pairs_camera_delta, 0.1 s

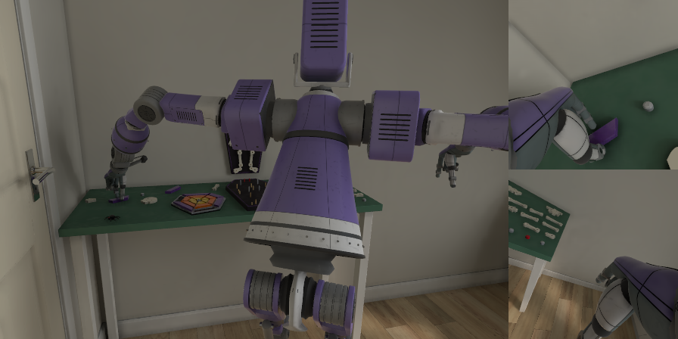R 646 32 1141, -1 97 25, 11 -25 96, 72, tips 15 -12 123, 15 106 124, 6 44 74, -10 40 66. L -546 106 1362, -1 97 25, 71 18 -68, 16, tips 15 -25 124, 15 -68 125, 6 -44 74, -10 -40 66. Base. Camera 469, 1 -97 -25

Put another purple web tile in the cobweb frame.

R: position x=+0 y=+0 z=+0 grip=-1 thumb thumb_x=+0 thumb_y=+0 thumb_z=+0 index index_x=+0 index_y=+0 index_z=+0 middle middle_x=+0 middle_y=+0 middle_z=+0 ring ring_x=+0 ring_y=+0 ring_z=+0 | L: position x=+0 y=+7 z=+2 grip=-6 thumb thumb_x=+0 thumb_y=-5 thumb_z=+0 index index_x=+0 index_y=+4 index_z=+0 middle middle_x=+0 middle_y=+0 middle_z=+0 ring ring_x=+0 ring_y=+0 ring_z=+1 | base forward=+0 left=+0 turn_left=+0.0
